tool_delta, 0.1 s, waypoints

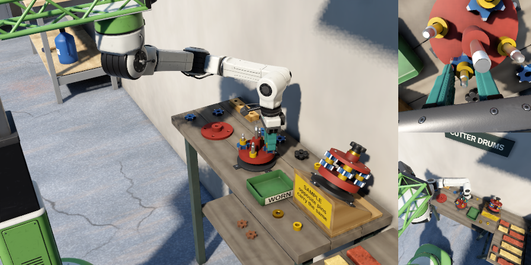R 187 910 1395, 0 100 0, -10 0 99, 34. Base. Camera 990, -3 52 85, 100 7 0

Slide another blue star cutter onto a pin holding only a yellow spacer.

R500502471501500501526 B500500500
